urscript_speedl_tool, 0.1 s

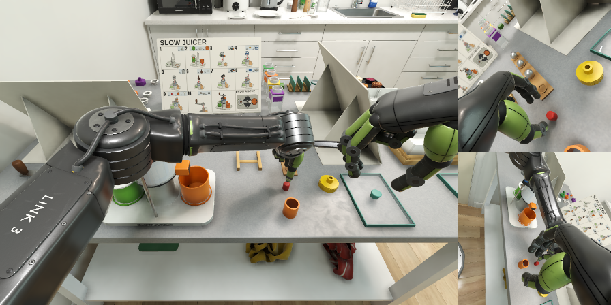R 191 213 200, 0 100 1, -82 0 57, 35, tips 15 22 125, 24 72 126, 7 72 125, -10 40 66, -22 39 60. L 164 444 430, 2 100 -1, -26 -1 -97, 40, tips 15 -19 124, 24 -74 125, 6 -74 125, -10 -40 66, -22 -39 60. Base. Head 0 41. Camera 1340, 0 66 75, 100 0 0

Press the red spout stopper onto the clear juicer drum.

speedl(in_tool([0.000, 0.000, 0.000, 0.00, 0.00, 0.00]), a=5) # right
rq_move(162) # right
set_thumb([0.000, 0.000, 0.000]) # right
set_index([0.000, 0.000, 0.000]) # right
set_middle([0.000, 0.000, 0.000]) # right
set_ring([0.000, 0.000, 0.000]) # right
set_little([0.000, 0.000, 0.000]) # right
speedl(in_tool([-0.003, 0.000, 0.041, 0.00, 0.00, 0.00]), a=5) # left
rq_move(153) # left
set_thumb([0.001, -0.014, 0.000]) # left
set_index([0.000, 0.020, 0.000]) # left
set_middle([0.000, 0.014, 0.000]) # left
set_ring([0.000, 0.000, 0.000]) # left
set_little([0.000, 0.000, 0.000]) # left
set_base([0.000, 0.000, 0.00])
set_head([0.00, 0.00])
